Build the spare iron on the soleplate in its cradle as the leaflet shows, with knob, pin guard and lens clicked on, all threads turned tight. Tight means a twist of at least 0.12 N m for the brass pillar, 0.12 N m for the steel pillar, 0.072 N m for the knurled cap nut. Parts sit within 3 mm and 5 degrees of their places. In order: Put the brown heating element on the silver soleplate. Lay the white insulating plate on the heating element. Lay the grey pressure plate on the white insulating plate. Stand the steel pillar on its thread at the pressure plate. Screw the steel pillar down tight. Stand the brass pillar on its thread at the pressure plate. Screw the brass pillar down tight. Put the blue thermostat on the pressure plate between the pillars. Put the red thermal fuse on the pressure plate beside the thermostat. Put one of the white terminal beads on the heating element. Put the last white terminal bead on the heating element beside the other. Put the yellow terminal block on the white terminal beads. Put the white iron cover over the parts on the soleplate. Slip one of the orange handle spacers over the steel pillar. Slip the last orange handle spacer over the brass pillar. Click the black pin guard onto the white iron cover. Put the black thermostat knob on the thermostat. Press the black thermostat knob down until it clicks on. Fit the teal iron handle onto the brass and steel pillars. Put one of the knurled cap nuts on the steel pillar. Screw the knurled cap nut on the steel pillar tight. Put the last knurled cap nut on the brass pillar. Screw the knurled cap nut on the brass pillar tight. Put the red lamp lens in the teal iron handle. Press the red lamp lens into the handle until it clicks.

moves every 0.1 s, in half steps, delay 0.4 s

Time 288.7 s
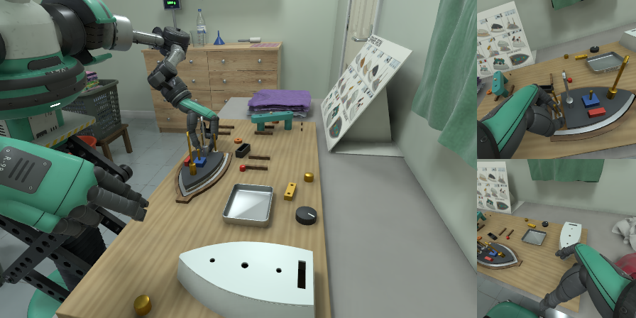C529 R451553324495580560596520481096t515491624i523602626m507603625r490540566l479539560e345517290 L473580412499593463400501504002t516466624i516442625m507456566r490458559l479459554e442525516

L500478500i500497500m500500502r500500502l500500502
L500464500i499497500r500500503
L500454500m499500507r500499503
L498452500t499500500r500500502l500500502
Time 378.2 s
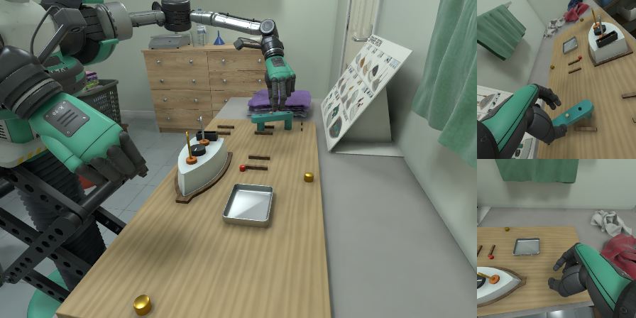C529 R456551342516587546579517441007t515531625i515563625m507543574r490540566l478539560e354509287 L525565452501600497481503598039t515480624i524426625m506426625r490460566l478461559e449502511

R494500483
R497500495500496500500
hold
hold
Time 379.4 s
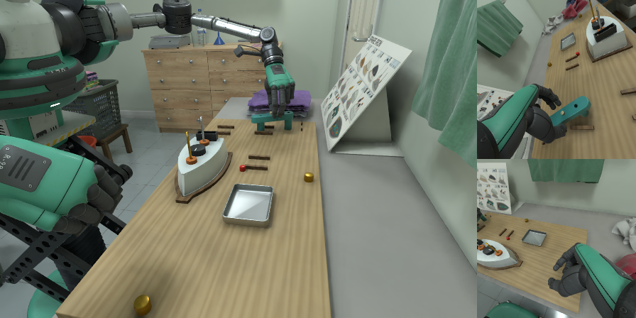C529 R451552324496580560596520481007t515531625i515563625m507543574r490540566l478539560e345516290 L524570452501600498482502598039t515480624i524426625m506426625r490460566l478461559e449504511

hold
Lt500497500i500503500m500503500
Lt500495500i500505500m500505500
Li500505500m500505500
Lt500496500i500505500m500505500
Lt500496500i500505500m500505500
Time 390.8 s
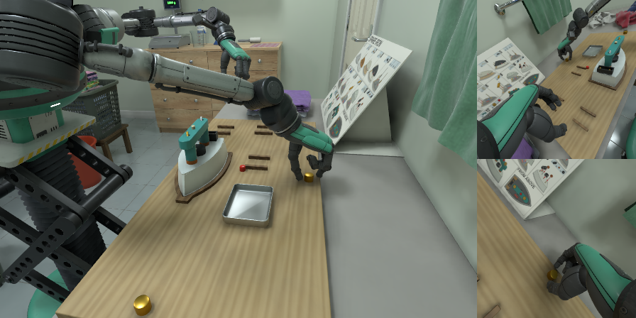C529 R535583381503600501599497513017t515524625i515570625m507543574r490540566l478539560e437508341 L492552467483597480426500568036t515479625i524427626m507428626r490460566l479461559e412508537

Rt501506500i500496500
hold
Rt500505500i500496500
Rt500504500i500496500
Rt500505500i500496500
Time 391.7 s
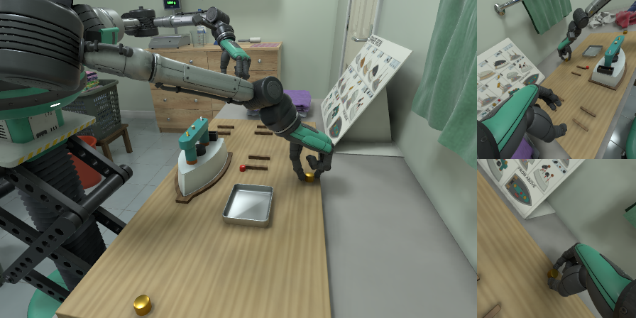C529 R535583381503600500599497513008t515531625i515565625m507543574r490540566l478539560e437508341 L492552467483597480426500568036t515479625i524427626m507428626r490460566l479461559e412508537

R498472500m500500497r500500497l501500497
R496458501m500500497r500500497l501501497
R485444507500496500500m500500497
R468438513500492500500m500500497r500500497l500500498
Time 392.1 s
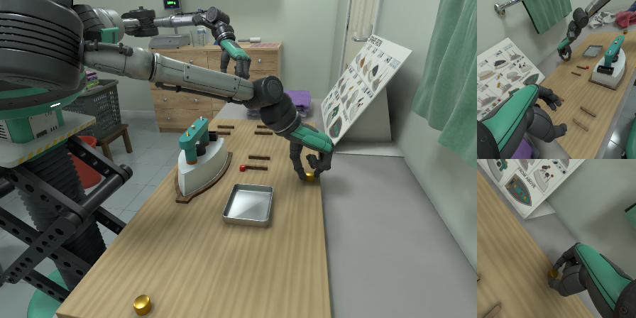C529 R535582381503600500599497513006t515533624i516564625m507543573r490540564l479539558e437507341 L492552467483597480426500568036t515479625i524427626m507428626r490460566l479461559e412508537

R442440523500488500500m500500497r500500497l500500498
R421446532500486500500
R410450537500486500500m500500497r500501497l500501498e465438454
R406452537500484502500e467440460
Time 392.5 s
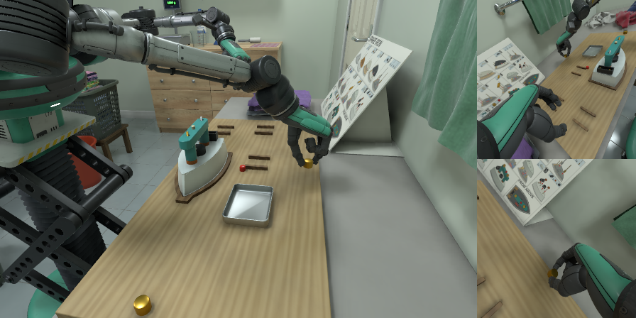C529 R533573382503600500599497515005t515534624i516564625m507543569r490540561l479540555e436502338 L492552467483597480426500568036t515479625i524427626m507428626r490460566l479461559e412508537

R406454537500484502500
R407454535500484502500i502482494m500501498r499501499l500501499
R405452535500484502500
R406452537500484502500
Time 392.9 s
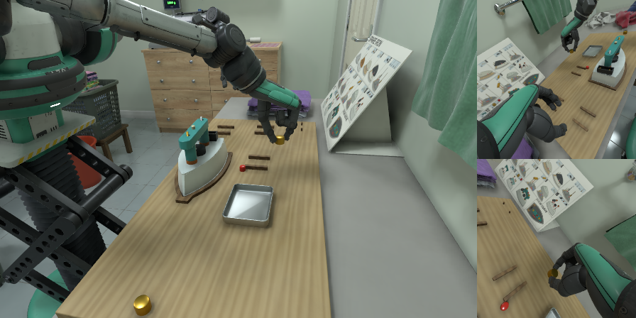C529 R516561388504600500597496525005t515534624i516564625m507544566r490541558l479540553e430489329 L492552467483597480426500568036t515479625i524427626m507428626r490460566l479461559e412508537

R408454537500484502500t502517495m500501499r500502499l500501499
R412456536500486502500e470468486
R423468532500488502500e476470495
R438484524500490502500
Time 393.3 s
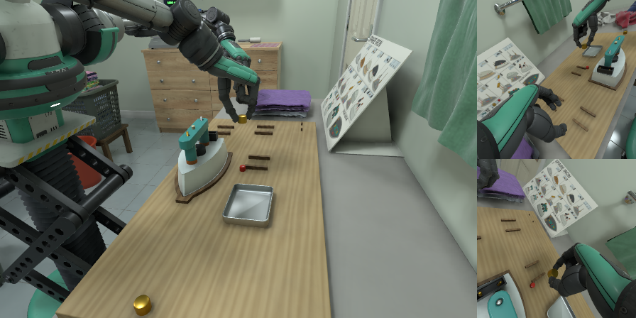C529 R498552395504600501594496535005t515534624i516563625m507544563r490541557l478541552e422480321 L492552467483596480426500568036t515479625i524427626m507428626r490460566l479461559e412508537

R462506515500494502500
R485522505
R497522503
hold
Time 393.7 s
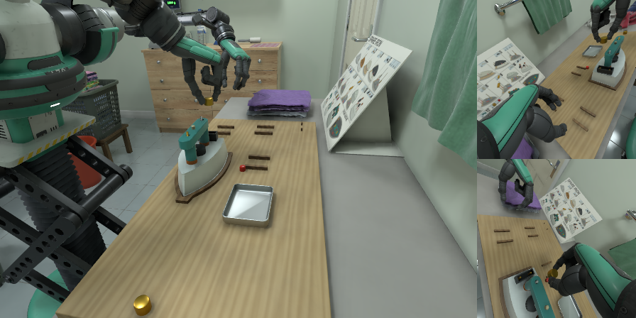C529 R478543402504600501589496545006t515533624i516563625m507545563r490543556l478542551e416473318 L492552467483597480426500568036t515479625i524427626m507428626r490460566l479461559e412508537

R500500500500498500500
hold
hold
R500506498498500502500
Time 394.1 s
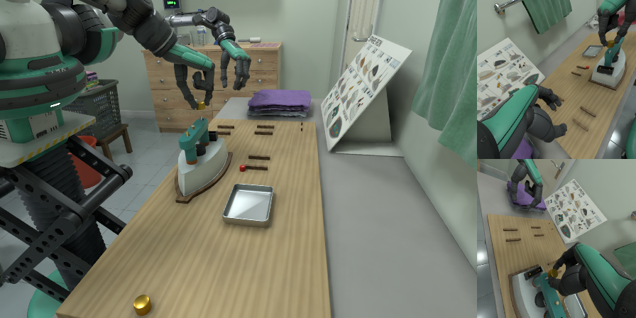C529 R475547404503600501589497546006t515533624i516563625m507545563r490543556l478542551e416473318 L492552467483597481426500568036t515479625i524427626m507428626r490460566l479461559e412508537

R498514498
R498518498
R497516497498500500500
R498510498
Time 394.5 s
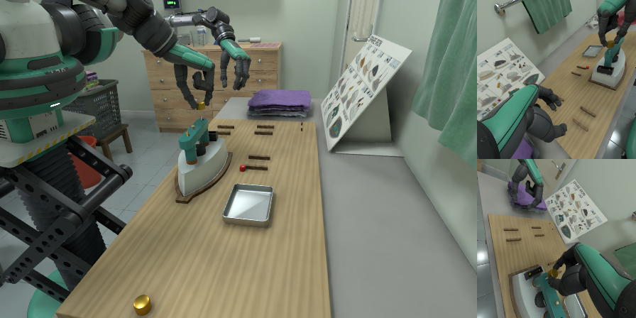C529 R474547404503600501588497547006t515533624i516563625m507545563r490543556l478542551e416473318 L492552467483597480426500568036t515479625i524427626m507428626r490460566l479461559e412508537

R498504500
R500502500t503517494
R500504500
R500506500
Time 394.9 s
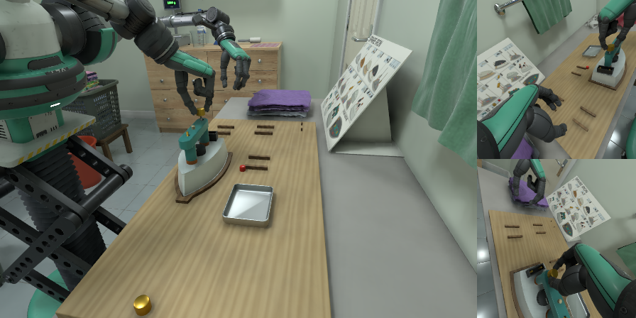C529 R474550403502600500588499547006t515533624i516563625m507545563r490543556l478542551e417474318 L492552467483597480426500568036t515479625i524427626m507428626r490460566l479461559e412508537

R500506500
R500506500
R498504500
R498502500
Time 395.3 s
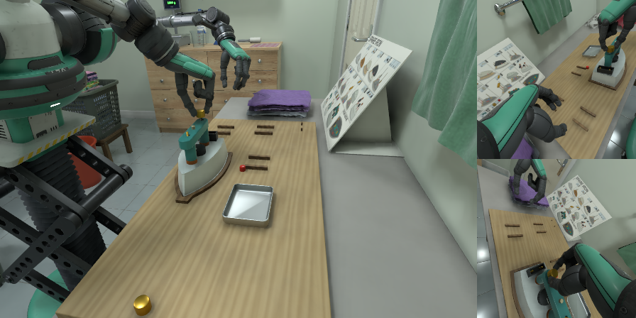C529 R474551403502600500588499547006t516533624i516563625m507545563r490543556l478542551e417475318 L492552467483597480426500568036t515479625i524427626m507428626r490460566l479461559e412508537

hold
hold
hold
R498500502500526500500
R498500502500556500500
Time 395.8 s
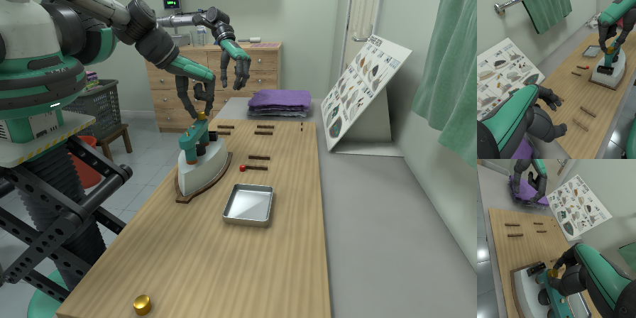C529 R474552403502600500588499547006t516533624i516563625m507545563r490543556l478542551e418475318 L492552467483597480426500568036t515479625i524427626m507428626r490460566l479461559e412508537

R498500502500584500500e527474566
R498502502498606500500
R501500504498616500500
R501500504498616498500
R500502502498616498500e534508607
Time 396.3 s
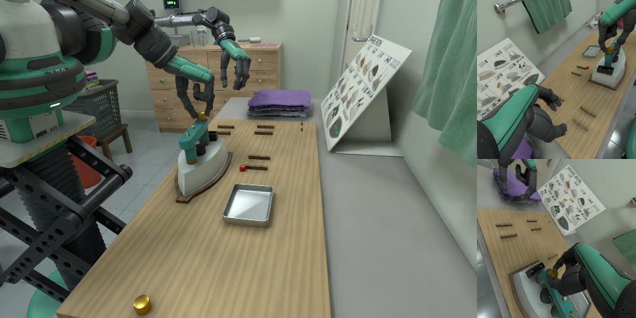C529 R474552403501600500596499529006t516534624i516563625m507545563r490543556l478542551e419474321 L492552467483597481426500568036t515479625i524427626m507428626r490460566l479461559e412508537

R500500502498618500500e537536594
R502500502498618500500e548586561
R502502500498618500500e549616544
R501504496496618501500e525574550
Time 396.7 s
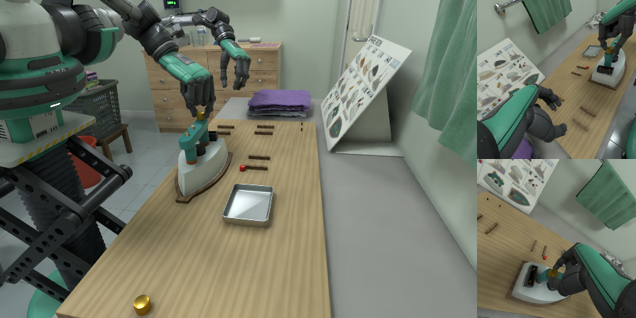C529 R474553403501600498587498451006t516534624i516563625m507545563r490543556l478542551e427471341 L492552467483597481426500568036t515479625i524427626m507428626r490460566l479461559e412508537

R500504498497616503500e506520562
R500500500496616501500e495494559
R502500498498618498500e496496548
R502500498500616498500
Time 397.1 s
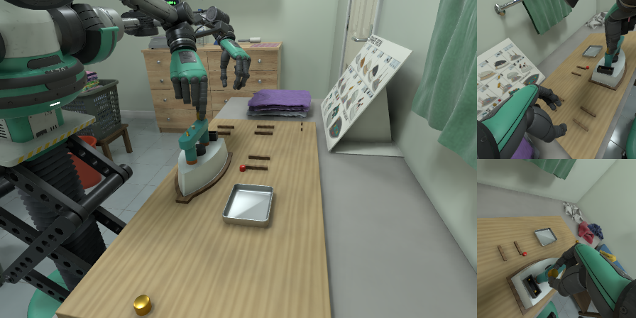C529 R475552404500600497519497402006t516533624i516563625m507545563r490543556l478542551e436486355 L492552467483597480426501568036t515479625i524427626m507428626r490460566l479461559e412508537

R502500498500616498500
R501500496500616500500e513540450
R501500494498616500500
R501500494500616500500
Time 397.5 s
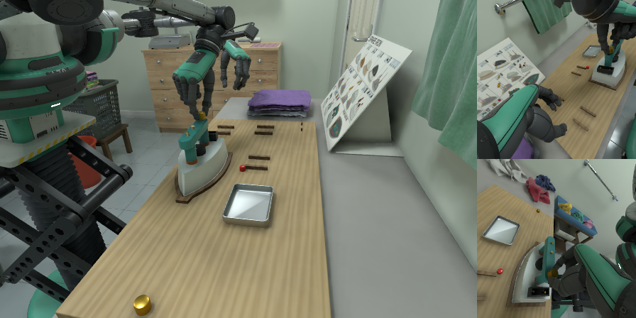C529 R475553404496600496438495422006t516533624i516562625m507545562r490543556l478542551e436488367 L492552467483597480426501568036t515479625i524427626m507428626r490460566l479461559e412508537

R499500494500616500500
R499498496500616500500e475476387
R499498496500616498500
R497498497500616498500
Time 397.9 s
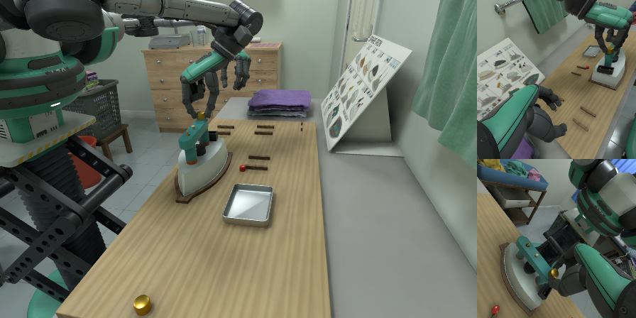C529 R475553403496600498400496496006t515533624i516562625m507545562r490543556l478542551e438494359 L492552467483597480426500568036t515479625i524427626m507428626r490460566l479461559e412508537

R497498497500616498500
R496498499502616498500e438434432
R496498501501614496500
R495494505499614496500
